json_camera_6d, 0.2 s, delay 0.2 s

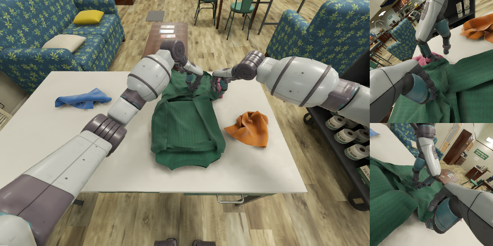R 178 -174 799, -1 56 83, -46 -74 49, 22, tips 21 37 153, 30 79 154, 6 79 155. L 43 -202 838, -8 60 80, -90 29 -31, 0, tips 21 -49 154, 30 -67 156, 6 -61 153. Base. Head 0 55. Camera 1421, 0 -57 -82
{"right": {"position": [0.178, -0.174, 0.799], "rotation": [-0.888, 0.376, -0.264, -0.460, -0.740, 0.491], "gripper": 0.022, "thumb": [0.021, 0.037, 0.153], "index": [0.030, 0.079, 0.154], "middle": [0.006, 0.079, 0.155]}, "left": {"position": [0.043, -0.202, 0.838], "rotation": [0.420, 0.744, -0.519, -0.904, 0.294, -0.310], "gripper": 0.000, "thumb": [0.021, -0.049, 0.154], "index": [0.030, -0.067, 0.156], "middle": [0.006, -0.061, 0.153]}, "base": [0.000, 0.000, 0.000], "head": [-0.001, 0.961]}

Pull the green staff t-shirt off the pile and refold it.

{"right": {"position": [0.178, -0.174, 0.799], "rotation": [-0.888, 0.377, -0.264, -0.460, -0.740, 0.491], "gripper": 0.022, "thumb": [0.022, 0.037, 0.153], "index": [0.029, 0.079, 0.154], "middle": [0.006, 0.079, 0.155]}, "left": {"position": [0.043, -0.202, 0.838], "rotation": [0.420, 0.744, -0.519, -0.904, 0.294, -0.310], "gripper": 0.024, "thumb": [0.021, -0.035, 0.153], "index": [0.030, -0.080, 0.154], "middle": [0.006, -0.080, 0.154]}, "base": [0.000, 0.000, 0.000], "head": [-0.001, 0.959]}
